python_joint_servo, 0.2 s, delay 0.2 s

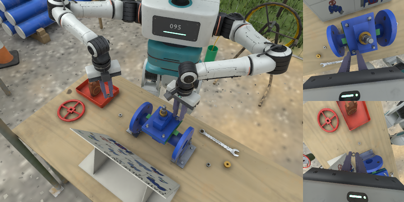R joints 111 53 -104 113 -77 88 -157, 415 -233 217, 0 0 -100, -57 82 0, 16. L joints 104 28 -103 105 -80 81 -133, 423 89 179, 0 0 -100, -46 -89 0, 22. Torso joints 352. Base. Camera 991 87 962, -61 -13 -78, -24 97 3
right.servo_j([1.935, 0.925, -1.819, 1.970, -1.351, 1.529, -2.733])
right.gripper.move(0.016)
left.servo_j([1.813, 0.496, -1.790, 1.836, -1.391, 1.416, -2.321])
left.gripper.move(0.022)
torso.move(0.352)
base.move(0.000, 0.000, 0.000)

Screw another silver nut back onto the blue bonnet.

right.servo_j([1.908, 0.651, -1.778, 1.948, -1.325, 1.474, -2.727])
right.gripper.move(0.000)
left.servo_j([1.847, 0.664, -1.796, 1.804, -1.373, 1.470, -2.336])
left.gripper.move(0.032)
